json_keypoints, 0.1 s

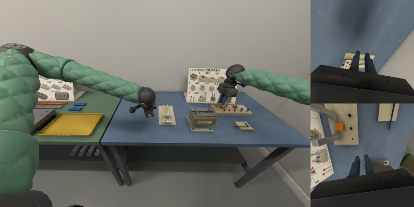R 819 -291 134, 0 0 -100, -91 -42 0, 14. L 627 173 114, 49 11 -87, 79 38 49, 15. Base. Camera 149 19 544, 79 19 -58, 23 -97 0
{"right": {"points": [819.7, -290.9, 254.4, 835.1, -283.8, 134.3, 803.9, -298.2, 134.4]}, "left": {"points": [569.0, 159.7, 218.3, 641.4, 179.9, 123.1, 613.5, 166.5, 105.6]}, "base": [0.0, 0.0, 0.000]}

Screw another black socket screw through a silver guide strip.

{"right": {"points": [833.0, -308.2, 243.6, 844.8, -296.2, 123.5, 820.7, -320.5, 123.6]}, "left": {"points": [568.8, 159.8, 218.1, 641.3, 180.0, 123.0, 613.5, 166.6, 105.5]}}
